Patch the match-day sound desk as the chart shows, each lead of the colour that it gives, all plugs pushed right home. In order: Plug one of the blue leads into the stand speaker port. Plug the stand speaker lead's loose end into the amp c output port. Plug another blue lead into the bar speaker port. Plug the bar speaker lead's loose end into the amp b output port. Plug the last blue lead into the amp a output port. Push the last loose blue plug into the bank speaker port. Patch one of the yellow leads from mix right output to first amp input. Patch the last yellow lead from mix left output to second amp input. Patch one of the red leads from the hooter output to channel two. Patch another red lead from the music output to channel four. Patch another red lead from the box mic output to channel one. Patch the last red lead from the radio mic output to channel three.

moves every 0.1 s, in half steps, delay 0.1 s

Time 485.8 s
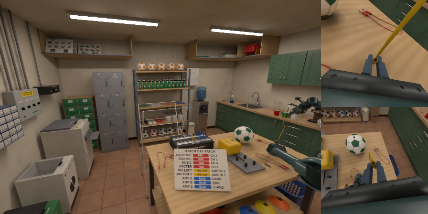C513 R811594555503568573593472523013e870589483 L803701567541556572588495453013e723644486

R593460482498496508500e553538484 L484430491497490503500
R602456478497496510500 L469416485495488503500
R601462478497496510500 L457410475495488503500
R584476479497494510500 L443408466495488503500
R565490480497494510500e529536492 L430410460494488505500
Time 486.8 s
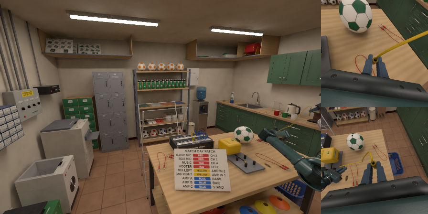C513 R842587545485571569594489532013e888606476 L771657548522563574596498473013e691609476

R467528486496496507500 L407440447495490503500
R457528485496496507500e501514511 L406444445497492503500
R446530484498498506500 L404448444498492501500
R438532484498498506500 L404450444498492501500
R432530484496496505500 L402450444497492503500
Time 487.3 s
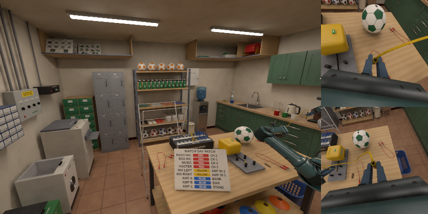C513 R829596541479571567594496534013e889609478 L745642533515565574598499481013e670600457

R424530481496496505500 L400454443497492503500
R418530480 L400456443498494501500e434506407
R415528479499498502500 L403458442e437514402
R411526477 L403460442
R405526476499500502500e459458519 L400460443
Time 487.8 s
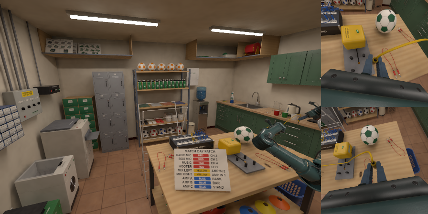C513 R807604535475571566593499536013e883604483 L718629517511566574599501485013e652603432

R407522476e453456519 L403464446
R429516481e459466517 L427472457
R452512488e469476512 L452482471
R478506496 L477490487
hold
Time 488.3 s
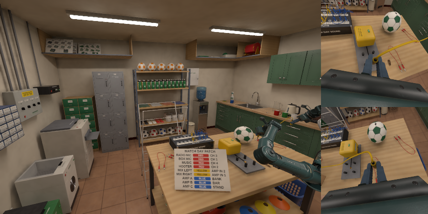C513 R789608530475571566593499536013e874595486 L701623507511567574599501485013e645611416

R500500500
L499500502
hold
B501500501
B501502505
B501505511
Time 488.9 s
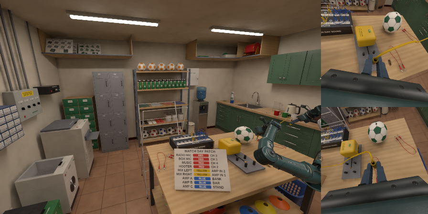C513 R788608531474571565593499537013e873596487 L700623507510567574599501486013e644611415

B501509519
B502513527
B503517535
B503520542
B503523549
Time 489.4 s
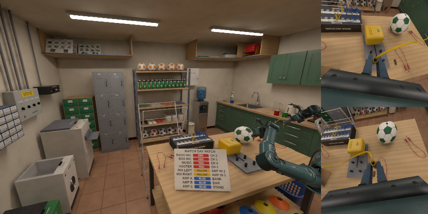C513 R767608530467571562588499547013e856596496 L682623496502567575600501497013e637611399

B504526555
B504529560
B504531565
B504533570
B505535574
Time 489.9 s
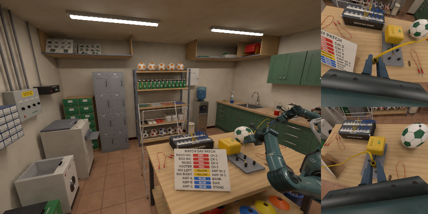C513 R723608521453571552574499567013e818596510 L649623468484567573598501521013e628611363

B505536576
B505538580
B504538580
B504538580
B505538579
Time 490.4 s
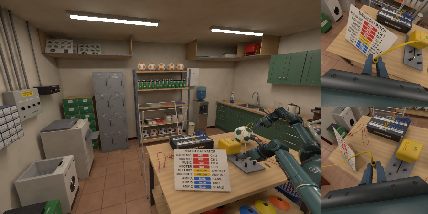C513 R673608495440571536551499586013e767595513 L618623422463566565587500549013e630611316

B505538579
B504537577
R502498499 B504535574
B504533571
B504531566
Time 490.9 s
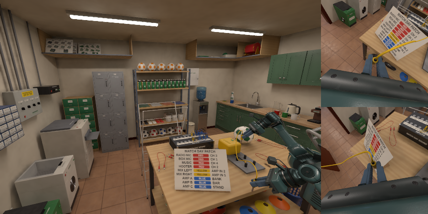C513 R634608457432571517524499597013e719595501 L603623371446566551569500572013e645611273

B504529561
B504526555
B504523549
B503520543
B503517536
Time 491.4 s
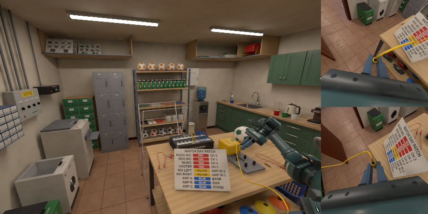C513 R614608425430571503503499600013e688595485 L601623334436566539553501585013e663611247

B502514529
B502510521
B501506513
B501502504
B506502497
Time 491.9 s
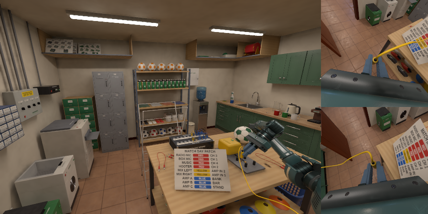C513 R609608413430571498496499600013e678595478 L602623321434566534547501588013e670611238

B515505490
B526509483
B536512476
B546514470
B552516466
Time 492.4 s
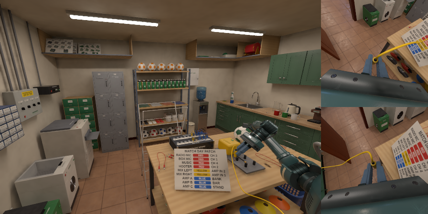C513 R597608416430571503504499600013e671596476 L584623326436566539553501585013e645611238

B557517463
B560518461
B562519460
B561519460
B558517462
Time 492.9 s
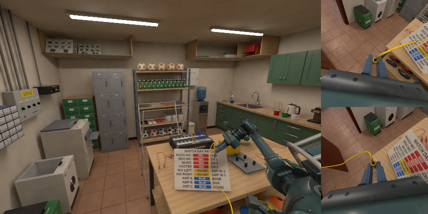C513 R572608426431571514519499598013e655596474 L545623339443567548565501576013e593611243

B553516465
B548515468
B540512474
B530509480
B520507486
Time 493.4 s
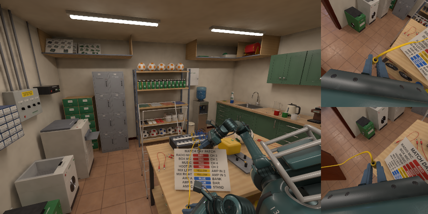C513 R555608436433571521529499596013e643596475 L519623352449567554573500568013e555611252

B509504493
B502501498
B501502499
B503504496
B505507494
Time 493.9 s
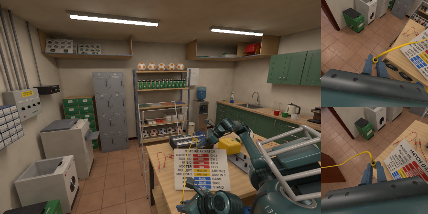C513 R554608437433571522531499595013e642596474 L516623354450566555574501567013e550611253

B506509492
B507511490
B508513488
B510515486
B511516484
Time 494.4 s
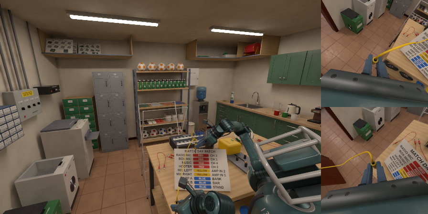C513 R551608436434571525535499594013e640596469 L510623355452566557577501564013e540611252

B513518482
B514520481
B514522479
B515523478
B517525476
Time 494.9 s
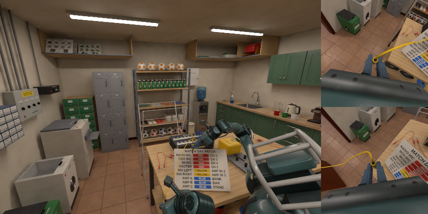C513 R546608435436571530542499591013e638596461 L499623357457567561582501558013e521611252

B518527474
B519528473
B520529472
B521531470
B522532469
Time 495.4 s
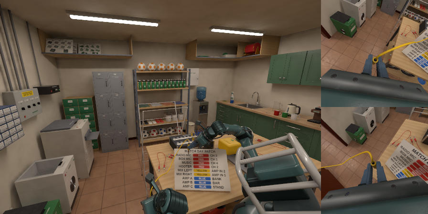C513 R539608434440571537552499586013e633596451 L484623362463567565587501548013e494611255

B523533468
B524534467
B524535466
B524536466
B525537465
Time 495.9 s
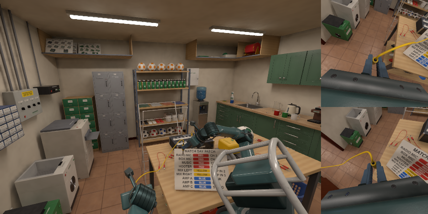C513 R531608434445571544562499578013e626596438 L466623369472567569593501537013e463611262

B526537464
B526538463
B526538463
B527539463
B527539463
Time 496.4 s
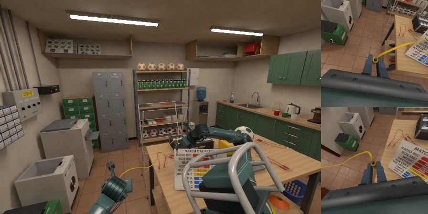C513 R521608435452571551573499569013e616596426 L448623380482567573597501523013e430611275

B527538462
B527538462
B527539462
B527539463
B527539463
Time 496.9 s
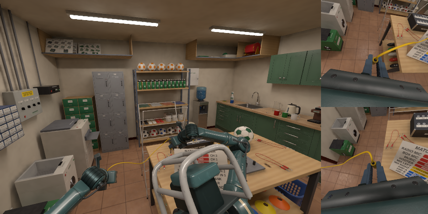C513 R512608438460571558582499557013e604596415 L431623394493567574600501509013e398611293

B526538463
B525537463
B525536465
B525536466
B524536466
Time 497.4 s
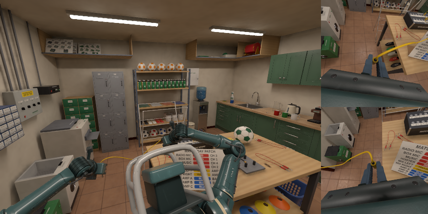C513 R503608442468571563589499545013e592596406 L418623409503567575600501495013e371611313

B523535466
B523533468
B523532469
B522531470
B520530471
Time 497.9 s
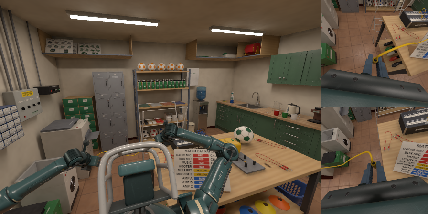C513 R496608446477571566594499534013e579596399 L407623425513567574598501483013e349611335

B519529473
B518527474
B517525475
B516523477
B515522479
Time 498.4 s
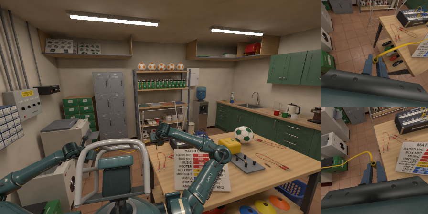C513 R491608450483571568597499525013e569596395 L400623438520567572596501473013e333611354

B513521481
B512519482
B511517484
B510515486
B509513488
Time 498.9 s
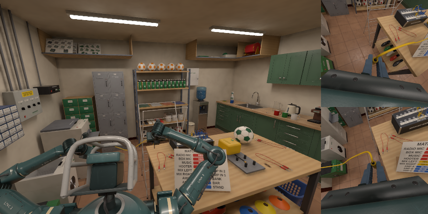C513 R488608453488571569598499518013e562596393 L396623446525567570594501467013e324611368

B508511489
B506509491
B504507493
B503505495
hold
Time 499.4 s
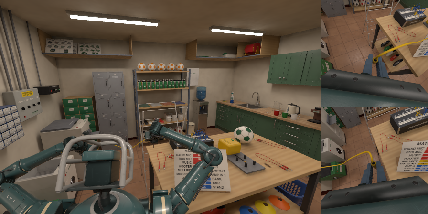C513 R486608454490571570599499515013e559596392 L395623451527567570593501464013e320611374

hold
hold
hold
hold
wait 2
B501501499
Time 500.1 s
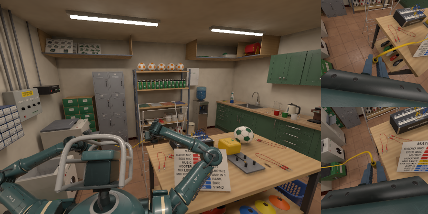C513 R486608454490571570599499515013e559596392 L395623451527567570593501463013e320611375

B502503495
B504505490
B506508486
B509511482
B511513477
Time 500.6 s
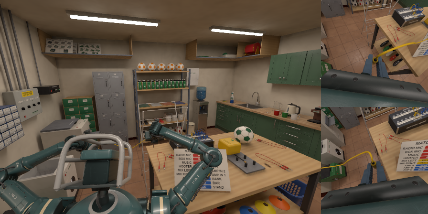C513 R487608455492571570599499511013e557596390 L396623454529567569592501460013e318611382

B513515472
B514517468
B516520465
B518522461
B520523457
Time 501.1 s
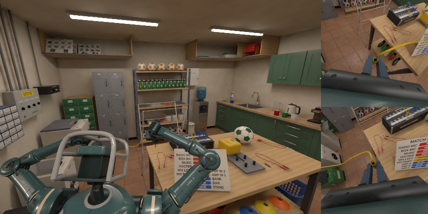C513 R491608457501571570600499500013e552596384 L400623467537567565586501450013e313611407

B521525454
B523527450
B525529447
B527530445
B527532442
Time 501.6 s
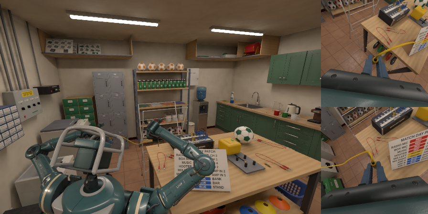C513 R496608459514571569598499481013e542596375 L409623487549567557575501434013e313611445

B528533440
B529534438
B531535435
B532535434
B533536433
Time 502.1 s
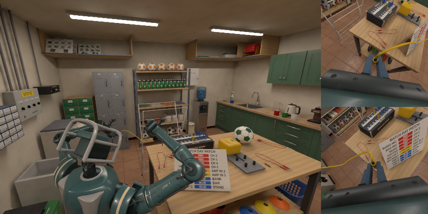C513 R503608460530571564591499458013e528596368 L425623508561567543557501418013e322611491

B532537432
B532537431
B533537431
B533537432
B533537431
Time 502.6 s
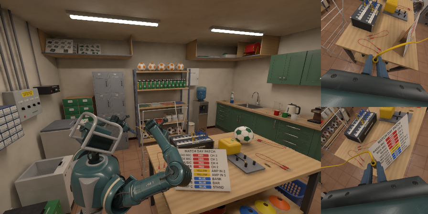C513 R512608459546571553576499435013e511596364 L449623526570567526534501406013e345611537

B532536432
B532536433
B532536434
B531535435
B529534437
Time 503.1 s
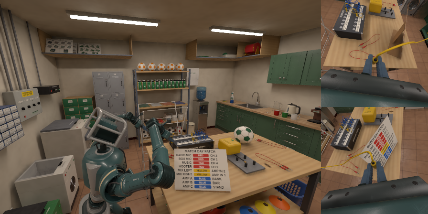C513 R520608456558571540557499418013e495596364 L476623537574567507508501400013e378611574

B529533439
B528532442
B526530444
B525529446
B524528449
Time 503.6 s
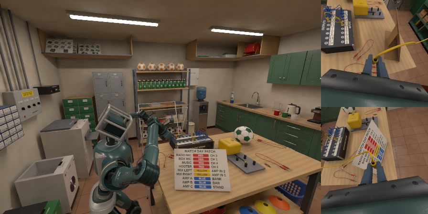C513 R526608452566571525537499407013e480596368 L502623541574567489485501401013e414611598

B522526453
B520524456
B518522460
B517520464
B515518468
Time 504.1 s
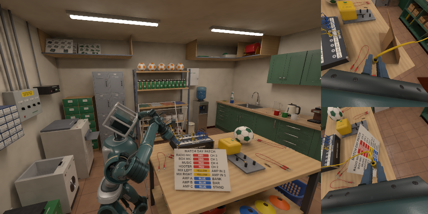C513 R529608448569571514520499402013e471596373 L521623539571567477469501405013e443611611

B513516472
B511513476
B509511480
B507509485
B505506489
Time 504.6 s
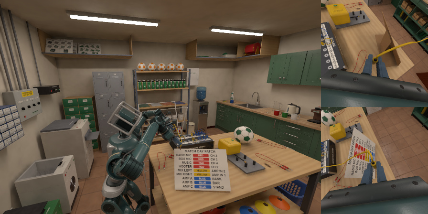C513 R531608446570571507511499401013e466596376 L532623537568567470460501408013e459611616

B502503493
hold
hold
hold
hold
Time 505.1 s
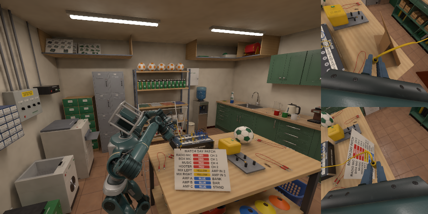C513 R531608445570571506509499400013e465596377 L533623537568566469458501409013e461611616

hold
hold
hold
R506498512500496500500 L514500512500496500500
R512496526500492502500 L532502526500492502500
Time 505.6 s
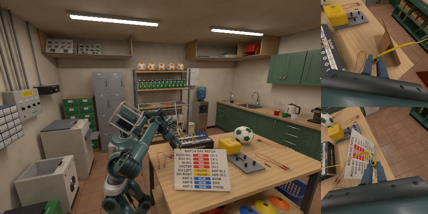C513 R532608446570571507510499401013e466595377 L534623538569566470459501409013e462611616

R519494548500488502500 L552506545500486504500
R525492564498486502500 L567506563500482504500
R527492572498484502500 L571508575502480504500
R525494576500482502500e534480546 L567512581502478504500
R523498576500482502500e532482546 L563514583500478504500
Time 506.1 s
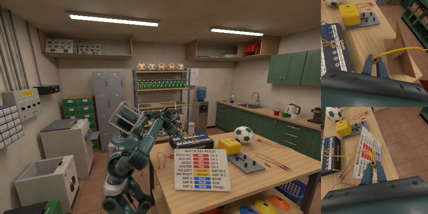C513 R538606463566573515524499403013e475590388 L552625555570570482475500403013e464614616

R521500576500482502500e534486546 L559516585500478502500
R519502578500482500500e533490548 L557518589502478502500
R519504578500482500500e533494550 L553520591502480502500
R519506580502482500500e533496552 L549522591500480502500
R517508582502482500500e531498552 L547524592500478500500
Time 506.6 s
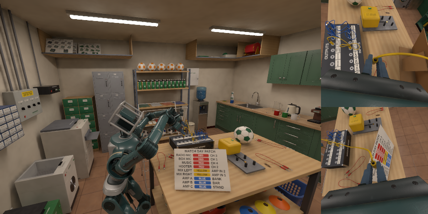C513 R544607485562574526540499408013e484587402 L567630579570572496495499400013e466616616

R515512582500482500500e531502554 L543526592502478500500
R515516584500480500500e531504556 L541530592502478500500
R513520586502480500500 L537532592502476500500
R513524588502480500500 L535534592502476500500
R511530590502480498500 L533538592500476498500
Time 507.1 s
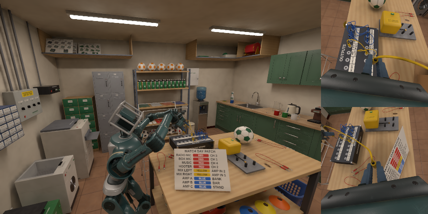C513 R548612509555575537556500417013e493589419 L579638605568572512516501401013e470619615

R511534594502480498500 L529542592500474496500e514506494
R509540594502478498500 L525544586502474496500
R507546592502478498500 L523546580502474496500
R507552588504478496500 L519552574502474496500
R505558584504478496500e521534554 L515554566502474496500
